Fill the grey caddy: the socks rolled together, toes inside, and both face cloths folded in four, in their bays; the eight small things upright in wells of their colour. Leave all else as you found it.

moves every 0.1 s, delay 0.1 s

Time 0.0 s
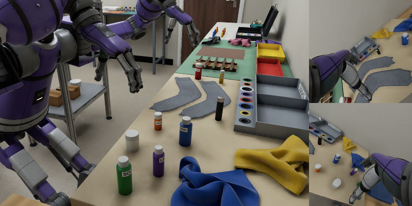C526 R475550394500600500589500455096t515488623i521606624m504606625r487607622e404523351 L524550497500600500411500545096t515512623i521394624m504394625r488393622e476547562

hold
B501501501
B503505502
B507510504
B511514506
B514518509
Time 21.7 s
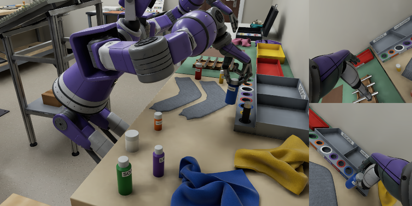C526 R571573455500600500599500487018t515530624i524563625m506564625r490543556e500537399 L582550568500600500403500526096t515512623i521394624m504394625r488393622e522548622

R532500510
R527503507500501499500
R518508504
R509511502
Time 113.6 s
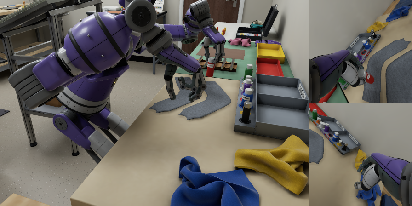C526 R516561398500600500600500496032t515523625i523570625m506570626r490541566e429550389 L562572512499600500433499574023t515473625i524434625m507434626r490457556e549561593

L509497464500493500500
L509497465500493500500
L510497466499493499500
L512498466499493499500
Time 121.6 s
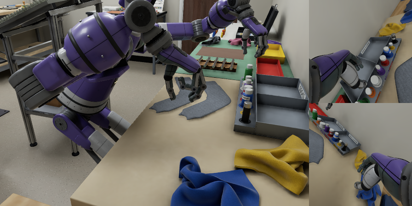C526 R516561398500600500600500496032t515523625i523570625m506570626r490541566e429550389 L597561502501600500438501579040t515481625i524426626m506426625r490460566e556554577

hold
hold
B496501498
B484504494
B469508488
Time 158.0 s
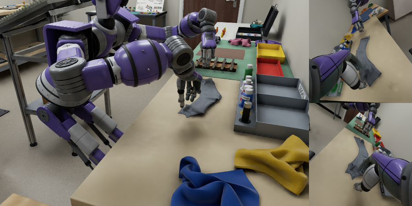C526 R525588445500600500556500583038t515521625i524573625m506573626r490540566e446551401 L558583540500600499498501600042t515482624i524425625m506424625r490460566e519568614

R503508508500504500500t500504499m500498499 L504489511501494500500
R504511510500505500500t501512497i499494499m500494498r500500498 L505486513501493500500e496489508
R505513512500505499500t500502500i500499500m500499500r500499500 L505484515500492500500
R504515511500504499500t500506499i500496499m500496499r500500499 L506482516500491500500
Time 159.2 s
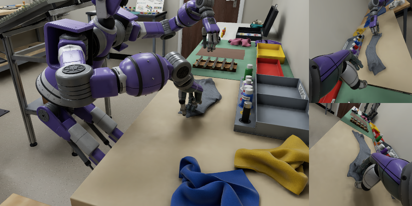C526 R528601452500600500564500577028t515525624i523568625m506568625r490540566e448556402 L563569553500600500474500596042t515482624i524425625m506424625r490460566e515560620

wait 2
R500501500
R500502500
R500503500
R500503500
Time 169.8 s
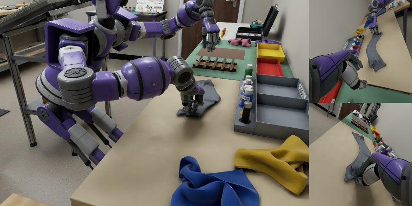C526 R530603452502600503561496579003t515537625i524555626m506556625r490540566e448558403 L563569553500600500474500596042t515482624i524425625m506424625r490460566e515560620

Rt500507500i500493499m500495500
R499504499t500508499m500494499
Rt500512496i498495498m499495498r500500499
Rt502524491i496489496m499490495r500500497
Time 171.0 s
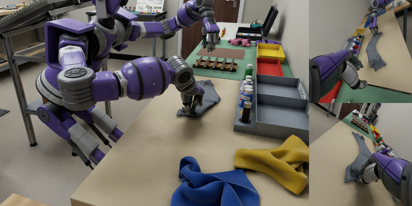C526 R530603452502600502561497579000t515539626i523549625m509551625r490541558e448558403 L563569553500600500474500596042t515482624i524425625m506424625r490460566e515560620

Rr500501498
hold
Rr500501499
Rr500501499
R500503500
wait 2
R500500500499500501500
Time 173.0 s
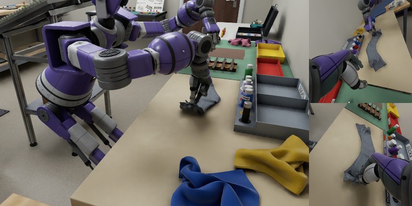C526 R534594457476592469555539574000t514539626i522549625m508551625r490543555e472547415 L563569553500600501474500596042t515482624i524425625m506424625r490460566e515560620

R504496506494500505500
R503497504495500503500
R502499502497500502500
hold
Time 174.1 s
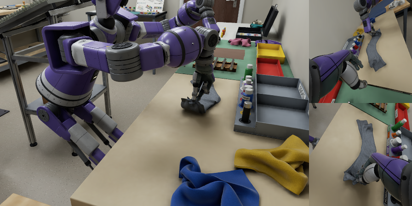C526 R536593459471588463552547571000t514539626i522549625m508551625r490543555e478545419 L563569553500600500474500596042t515482624i524425625m506424625r490460566e515560620

R504500505496500503500
R505501507494500504500
R506501509492500505500
R507501510491500506500
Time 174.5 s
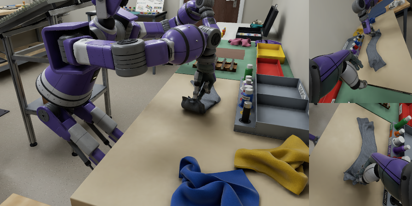C526 R537593461467584457550554568000t514539626i522549625m508551625r490543555e482543424 L563569553500600500474500596042t515482624i524425625m506424625r490460566e515560620

R507502510491500506500
R507503510491500506500
R507503510490500506500
R507505509490500507500
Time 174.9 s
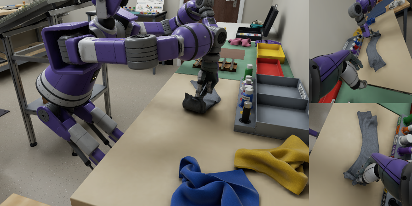C526 R540593465459573445544569558000t514539626i522549625m508551625r490543555e492542437 L563569553500600501474500596042t515482624i524425625m506424625r490460566e515560620

R506506509491500507500
R506507508492499506500
R505507507493499505500
R504506506494500504500
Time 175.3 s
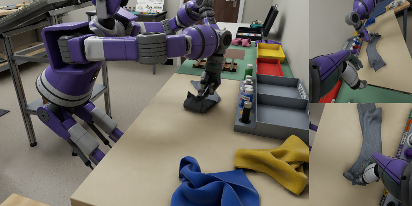C526 R543595469452560436536580548000t514539626i522549625m508551625r490543555e498543449 L563569553500600501474500596042t515482624i524425625m506424625r490460566e515560620

R503504504495500503500
R502502502
R501501501499500500500
hold
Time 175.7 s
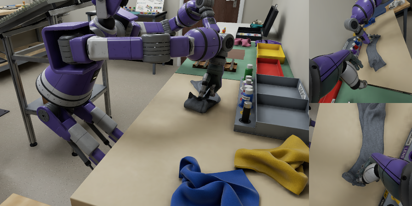C526 R544597470450555433533584544000t514539626i522549625m508551625r490543555e500544453 L563569553500600500474500596042t515482624i524425625m506424625r490460566e515560620

hold
R500501501501500500500
R501501501502500499500
R502501502503500497500
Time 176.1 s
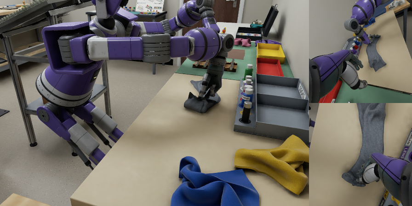C526 R544597470450556433533583545000t514539626i522549625m508551625r490543555e499544453 L563569553500600500474500596042t515482624i524425625m506424625r490460566e515560620

R502501503505500496500
R503502503506500496500
R503503503506500496500
R502502504506500496500e497497492
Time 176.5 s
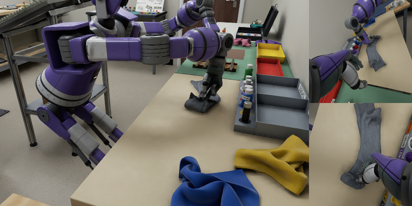C526 R545598472454564438538577551000t514539626i522549625m508551625r490543555e498545450 L563569553500600500474500596042t515482624i524425625m506424625r490460566e515560620

R502501503505500497500
R502501502503500498500
R501501501502500498500
hold
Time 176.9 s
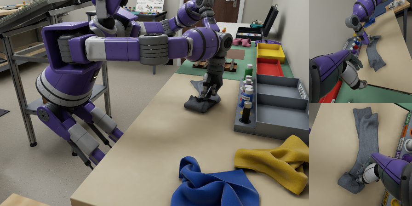C526 R546599473457569442541573555000t514539626i522549625m508551625r490543555e498544448 L563569553500600500474500596042t515482624i524425625m506424625r490460566e515560620

R500500500501500500500
hold
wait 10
Rt504532486i497486494r500500501
R500499500501500499500t503520492i500496498m498495496r500499503
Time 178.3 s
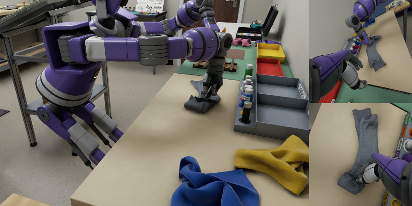C526 R546599473457569442541572556000t515539626i523549625m508551625r490543556e497544447 L563569553500600500474500596042t515482624i524425625m506424625r490460566e515560620

R501499501502500498500t501501497i501508500m498506499r500499505
R501499501502500498500t500490499i501515501m499513500r500497507
R501499501502500498500t500487499i500516500m499513501r500498507
R501499501503500498500i500511499r500499505
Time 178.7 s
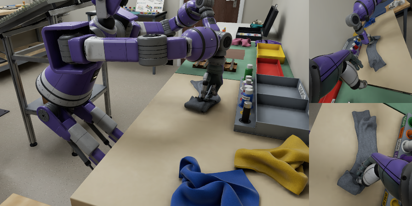C526 R546598474459572444543569558010t515535624i524559626m507561625r490540562e497544446 L563569553500600500474500596042t515482624i524425625m506424625r490460566e515560620

R501498500t500496500i500504499m499503500
R500499500502500499500i500500499
R501499501503501498500i500499500m500499500
R501499501503501498500
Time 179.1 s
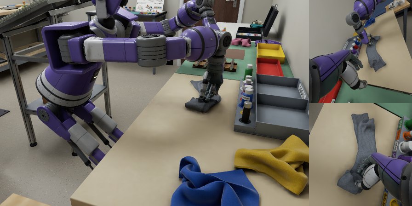C526 R547598474460575447545566560023t515528624i524566625m506566625r490540566e496544444 L563569553500600500474500596042t515482624i524425625m506424625r490460566e515560620

R501498501502500498500
R500499501502500498500
R500499500
R501499500501500499500
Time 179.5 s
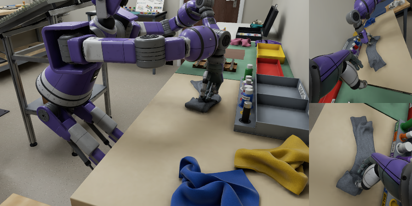C526 R547598475462578450547563562022t515528624i524565625m506565625r490540566e495544442 L563569553500600500474500596042t515482624i524425625m506424625r490460566e515560620

hold
R500500500
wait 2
R500497501502500499500t500497500i500503500m500504500
R501494502503500498500t500491500i500509500m500509500
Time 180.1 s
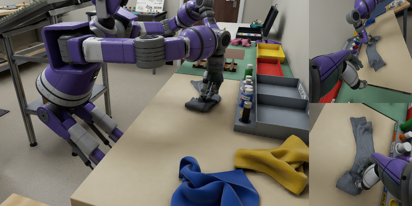C526 R547597474463578450548562562022t515528624i524565625m506565625r490540566e495544442 L563569553500600500474500596042t515482624i524425625m506424625r490460566e515560620

R501490502504500497500t500486500i500514500m500514500
R501487502507500496500t500485500i500515500m500515500
R500486499510500494500
R498486496511500492500
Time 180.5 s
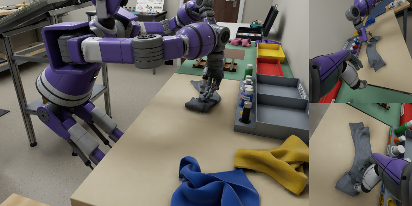C526 R548593476467583456550555567050t515515624i524579625m507579626r490540566e493543439 L563569553500600500474500596042t515482624i524425625m506424625r490460566e515560620

R495488494512500491500
R493490492513500491500
R493492490512500491500
R493493489512500491500e475505473
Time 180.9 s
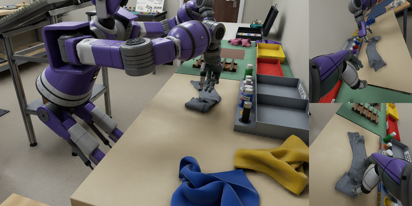C526 R546588473481595474557532576059t515510624i524584625m507584625r490540566e483546424 L563569553500600500474500596042t515482624i524425625m506424625r490460566e515560620

R492493489513500491500e475507475
R492493490512500492500
R493495491510500493500
R495496493509500494500
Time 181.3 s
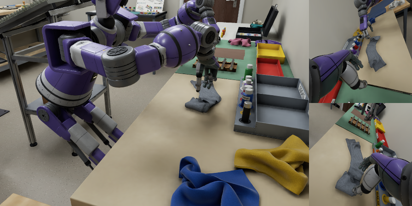C526 R544585470492599490559513579059t515510624i524584625m507584625r490540566e474549416 L563569553500600500474500596042t515482624i524425625m506424625r490460566e515560620

R497498495506500496500
R498499497504500498500
R499499499502500499500
hold
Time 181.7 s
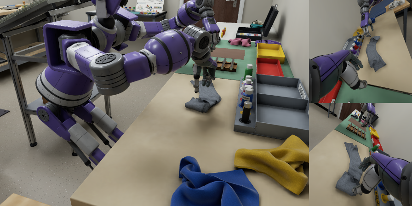C526 R542584468500600500560500580059t515510624i524584625m507584625r490540566e468552411 L563569553500600500474500596042t515482624i524425625m506424625r490460566e515560620

hold
hold
R499502499501500500500t500507500i500494500m500494500
R498504497501500499500t500513500i500488500m500489500
R496507494502499498500t500513500i500488500m500488500
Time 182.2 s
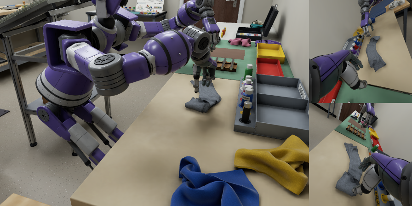C526 R542584468500600501560499580052t515513624i524580625m506581626r490540566e467553411 L563569553500600500474500596042t515482624i524425625m506424625r490460566e515560620

R494510493503499497500t501500500i500499500m500499500
R493512491504499497500t501507499i499497500m500496499r500500499
R493513490505498497500t500501500i500498500m500497500r500500501
R493515491505498497500t500503500i500496500m500495500r500500501
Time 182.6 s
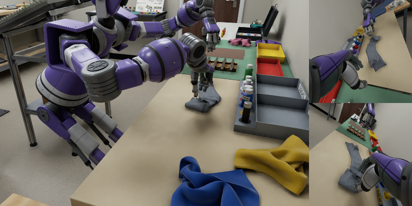C526 R540589464504600506559493581035t516523624i523573625m507573625r490540565e460557407 L563569553500600500474500596042t515482624i524425625m506424625r490460566e515560620

R494517492504499497500t500502500i500499500m500499500
R497517496t501514497i499494499m500494498r500501498
R499517499501500499500t500501500i500499500m500499500r500501500
R500515500t500508498i500495499m500495499r500500499
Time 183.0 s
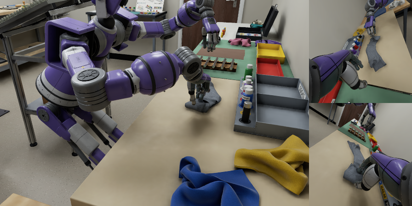C526 R538596462508599511557487581022t516531623i523567625m506567624r490540565e456562406 L563569553500600500474500596042t515482624i524425625m506424625r490460566e515560620

R500513500t499494502i501501501m500501501r500500501e500502500
R500508500
R500505500r500500501
Rt500498500
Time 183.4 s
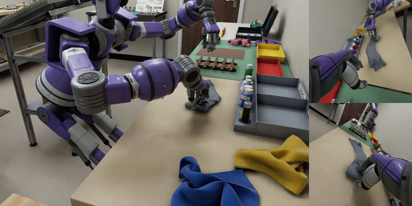C526 R538601462508599511557486581027t515526625i524568626m507567625r490541566e455563406 L563569553500600500474500596042t515482624i524425625m506424625r490460566e515560620

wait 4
R500501500
hold
Rm500501500
R500501500
hold
hold
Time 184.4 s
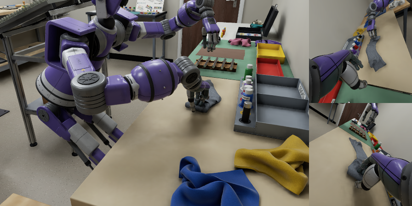C526 R538602462508599511557486581028t515525624i524568626m507568625r490540566e455563406 L563569553500600500474500596042t515482624i524425625m506424625r490460566e515560620

Ri499500500
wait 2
R501501501t500506500i500494500m500495500
Rt500511500i501489500m500489500
R501500501t501507498i500496499m500497499r500500499
R501500501t500501500i500497499m500499500
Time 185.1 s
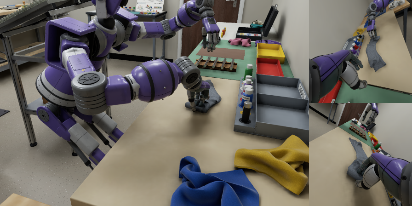C526 R538602462508599511557486581017t515531625i524563626m507563625r490540566e456563406 L563569553500600500474500596042t515482624i524425625m506424625r490460566e515560620

R501501501t500503500i500497499m500497500
R501501501t501507498i499495499m500496499
R501500501t502518493i498490497m499492496r500500497
R501500501t503525489i498487495m499488494
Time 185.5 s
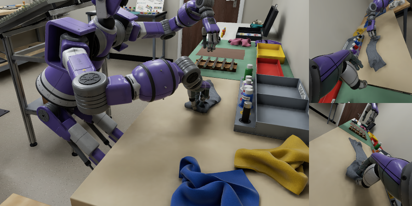C526 R538602463508599511557486581008t515536624i524559625m507559625r490540565e456563406 L563569553500600500474500596042t515482624i524425625m506424625r490460566e515560620

R501500501m499490496r500500497
Rt502518492i498489496m500493497r500500497
R500501501
Rt502515494i498490497m500494498r500500497
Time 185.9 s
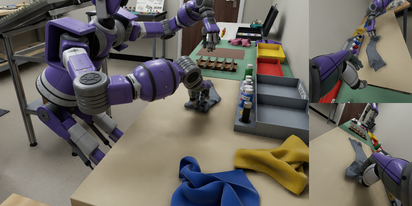C526 R539602463508599511557486581000t516543621i523555624m506554622r490541560e456563406 L563569553500600500474500596042t515482624i524425625m506424625r490460566e515560620

Rt501513495i499491497m499495498r500501497
R500500500t501510496i499492498m499496499
Rt500508497i499494498m500497499r500501498
Rt500505499i499496499m500498500r500501498
Rt500501500i499498499m500500501
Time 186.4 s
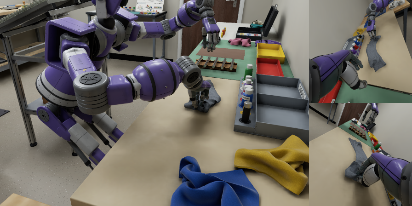C526 R539602463508599511557486581000t516541622i524555625m506554623r490542557e457563406 L563569553500600500474500596042t515482624i524425625m506424625r490460566e515560620

R499500498500499501500t500500501i499498500m500501501r500501500
R498500495t500500501r500500502
R497499491499499501500t500499501i500499500r500499503
R496499487i500498500r500499504
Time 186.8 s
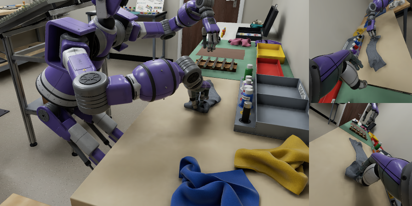C526 R538602462507599511556487582000t515540624i523555625m506555624r490542557e456563406 L563569553500600500474500596042t515482624i524425625m506424625r490460566e515560620

R495498484498499501500
R494499483498499501500m500500501r500499503
R494499482498499501500r500499503
R494499482499499501500
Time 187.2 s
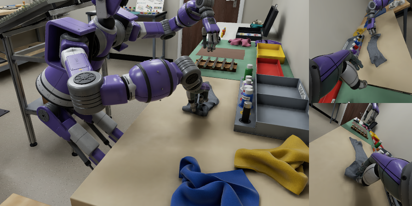C526 R536601455506599509555490583001t515539624i524554626m506555625r490541562e453562405 L563569553500600500474500596042t515482624i524425625m506424625r490460566e515560620

R494499482499499501500m500499500r500500502
R493499481498499501500
R494499482498499501500
R494500483e493495497
